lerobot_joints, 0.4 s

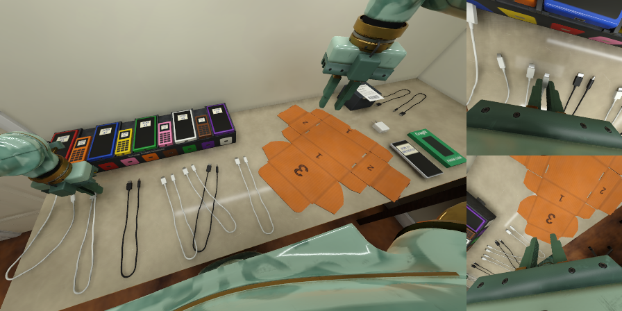R joints 134 71 -103 121 -115 124 -143, 407 -329 1033, 0 0 -100, -50 -87 0, 24. L joints 109 63 -120 108 107 -78 66, 469 343 805, 2 0 -100, -1 -100 0, 11. Torso joints 244. Base. Camera 175 -20 1266, 54 -16 -83, -28 -96 0
{"right_j1.pos": 133.8, "right_j2.pos": 71.4, "right_j3.pos": -102.7, "right_j4.pos": 121.3, "right_j5.pos": -115.4, "right_j6.pos": 123.8, "right_j7.pos": -143.1, "right_grip.pos": 22, "left_j1.pos": 109.1, "left_j2.pos": 63.4, "left_j3.pos": -119.6, "left_j4.pos": 108.2, "left_j5.pos": 107.3, "left_j6.pos": -78.1, "left_j7.pos": 66.4, "left_grip.pos": 10, "t1.pos": 244.2, "forward.pos": 0.0, "left.pos": 0.0, "turn_left.pos": 0.0}

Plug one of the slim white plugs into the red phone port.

{"right_j1.pos": 133.7, "right_j2.pos": 71.4, "right_j3.pos": -102.7, "right_j4.pos": 121.3, "right_j5.pos": -115.3, "right_j6.pos": 123.8, "right_j7.pos": -143.0, "right_grip.pos": 22, "left_j1.pos": 115.8, "left_j2.pos": 68.6, "left_j3.pos": -117.3, "left_j4.pos": 106.9, "left_j5.pos": 116.4, "left_j6.pos": -88.2, "left_j7.pos": 62.3, "left_grip.pos": 5, "t1.pos": 244.3, "forward.pos": 0.0, "left.pos": 0.0, "turn_left.pos": 0.0}
